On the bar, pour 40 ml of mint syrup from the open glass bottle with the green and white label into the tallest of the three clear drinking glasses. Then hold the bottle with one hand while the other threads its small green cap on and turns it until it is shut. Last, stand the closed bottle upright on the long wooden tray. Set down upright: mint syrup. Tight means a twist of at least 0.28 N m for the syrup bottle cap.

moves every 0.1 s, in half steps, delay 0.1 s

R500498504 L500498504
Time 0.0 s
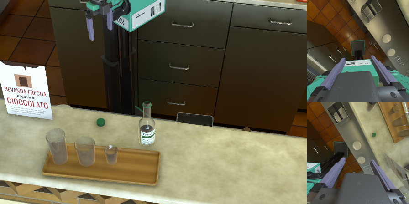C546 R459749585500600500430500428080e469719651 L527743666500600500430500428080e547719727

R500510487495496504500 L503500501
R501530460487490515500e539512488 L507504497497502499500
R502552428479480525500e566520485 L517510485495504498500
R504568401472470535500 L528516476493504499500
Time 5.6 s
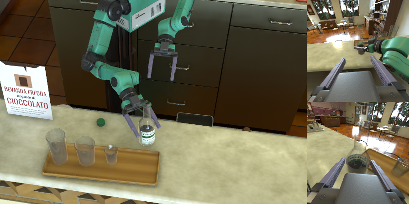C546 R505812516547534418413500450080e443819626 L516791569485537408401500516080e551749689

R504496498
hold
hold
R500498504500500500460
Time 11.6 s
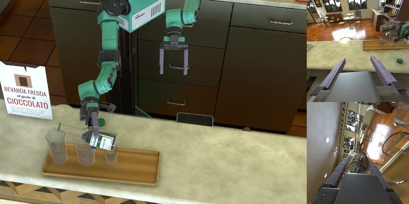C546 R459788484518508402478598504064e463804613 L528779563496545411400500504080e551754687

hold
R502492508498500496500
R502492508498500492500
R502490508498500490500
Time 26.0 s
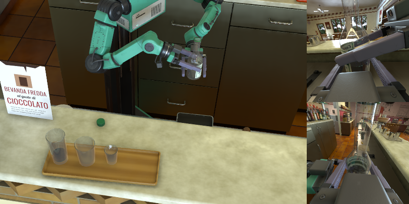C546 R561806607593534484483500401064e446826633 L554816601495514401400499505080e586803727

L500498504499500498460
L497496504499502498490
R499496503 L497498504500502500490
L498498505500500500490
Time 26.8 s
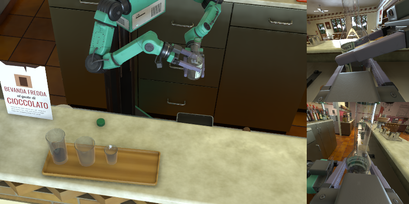C546 R561806607593534484483500401064e446826633 L554816601495514401400500505063e586803727

hold
hold
hold
hold
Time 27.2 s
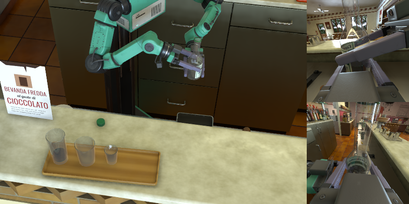C546 R561806607593534484483500401064e446826633 L554816601495514401400500505063e586803727

hold
hold
hold
hold
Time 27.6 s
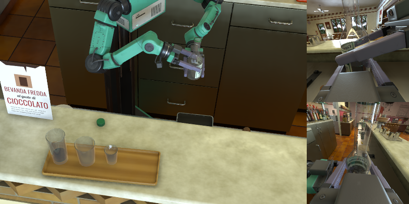C546 R561806607593534484483500401064e446826633 L554816601495514401400500505063e586803727

hold
hold
R499498503500500500517
hold
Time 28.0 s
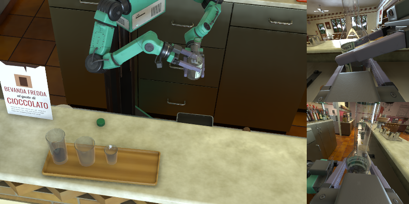C546 R561806607593534484483500401064e446826633 L554816601495514401400500505063e586803727

hold
hold
R496498506
R492494506501500506500
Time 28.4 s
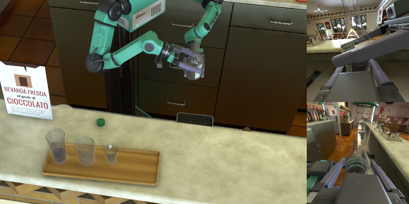C546 R562806607593534484483500401080e446826633 L554817601495514401400500506063e586803727

R484488508501500513500
R473478508503498521500
R462470509505498529500 L497494504
R448464507504498536500
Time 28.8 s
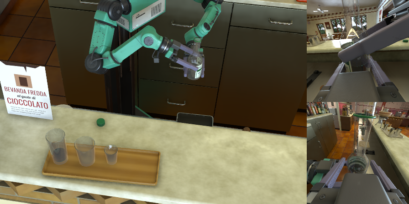C546 R557803608588545485483500401080e446822628 L554817601495514401400500505063e586803727

R435462502504496542482
R423472492500488542500
R416484477496480539500
R411500460494472534500e478462486
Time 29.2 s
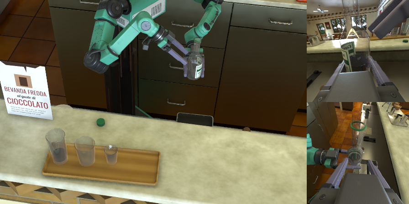C546 R543796606571569490490496401062e448809617 L554817601494514401400500506063e586803727

R405514448491466528500e454462497
R403524440488462526500e437454503
R402528433487458524500e438442505
R401530431487458524500e445436506
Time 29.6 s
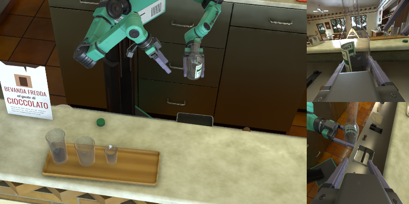C546 R522800593556583501518489402062e438800616 L554816601494514401400500506063e586803727

R401528431485460525500e460434504
R401528431485458525500e478450501
R401528431484458523500e496472497
R403530431484458523500e506486495
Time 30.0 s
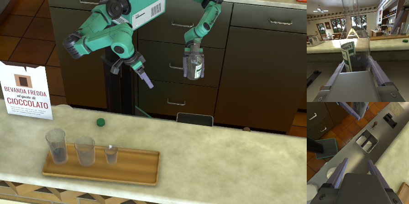C546 R501807577539591508550486415062e428787617 L554816601495514401400500506063e586803727

R402532429485458525500e518488487
R400530428485460525500e524492484
R402528429483460526500e528502485
R408528431483458526500e534506484
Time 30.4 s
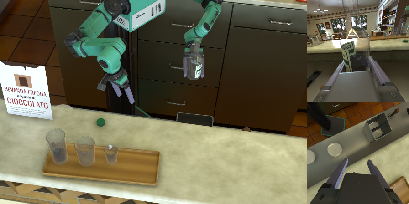C546 R479814560521597509576489436062e430783615 L554817601495514401400500506063e586803727

R414524434484460523500
R427520444487468519500
R442516457488474517500
R462510471491482513500
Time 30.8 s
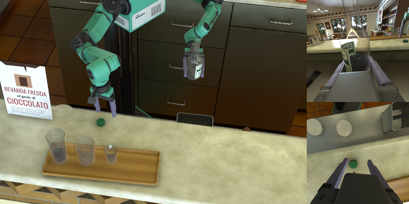C546 R461819546505600504591497459062e437784612 L554817601495514401400500505063e586803727

R479504483493488508500
R492500493495494504500
R498498501
hold
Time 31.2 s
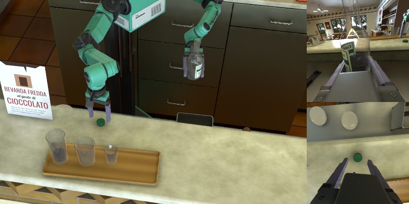C546 R456821542501600501594500466062e440784611 L554816601495514401400500505063e586803728

hold
R501496506498500501500
hold
R498498505
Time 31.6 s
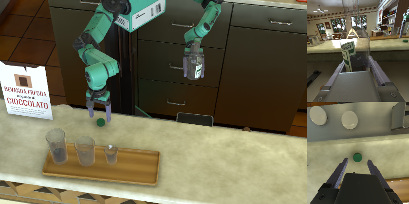C546 R456820542500600500594500466062e439784611 L554817601495514401400500506063e586803727

hold
hold
hold
hold
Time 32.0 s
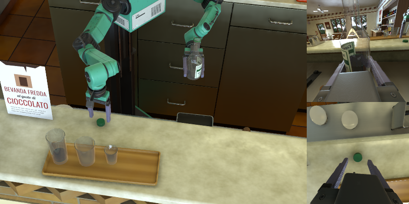C546 R456821542500600500594500466062e439784611 L554816601495514401400500506063e586803727

hold
R499504507
R499512507
R499520507
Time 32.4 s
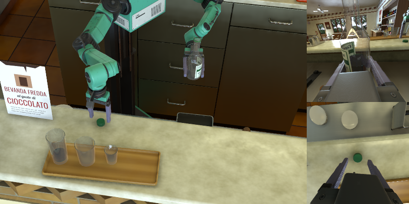C546 R456822542500600500594500466062e439784611 L554816601495514401400500506063e586803727

R500528509
R499524507
R499514507
hold
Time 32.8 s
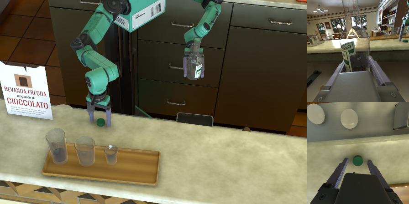C546 R456827542500600500594500466062e437785612 L554816601495514401400500506063e586803727

hold
R500498504
R500498504500500500460
R498498505500500500460
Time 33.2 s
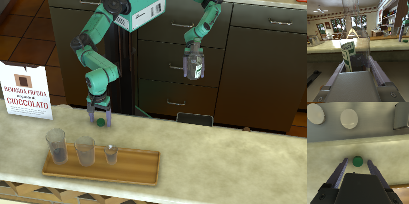C546 R456828542500600500594500466062e436786613 L554816601495514401400500506063e586803727

R498498505500500500460
R499496507500500500460
R499496507500500500490
R498498505500500500490
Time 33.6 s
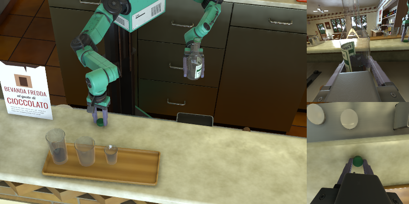C546 R456828542500600500594500466032e437786612 L554817601495514401400500505063e586803727

R500498504499500498490
hold
R499496507498500501500
hold
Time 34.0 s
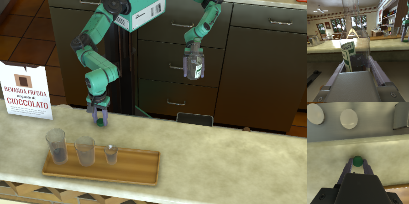C546 R456828542500600500594500466032e437786613 L554817601495514401400500506063e586803727

hold
hold
R500498504
hold
